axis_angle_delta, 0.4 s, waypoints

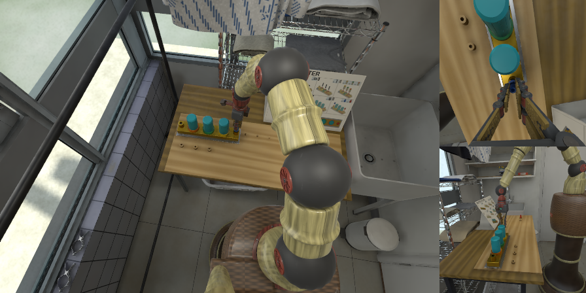R 633 134 119, 0 1 -100, 96 -27 0, 12. Base. Camera 43 197 1070, 44 2 -90, 5 -100 0

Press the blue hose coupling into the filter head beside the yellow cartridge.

position: -0.2 0.0 -0.6; gripper: 0.0
base: 0.0 0.0 0.0
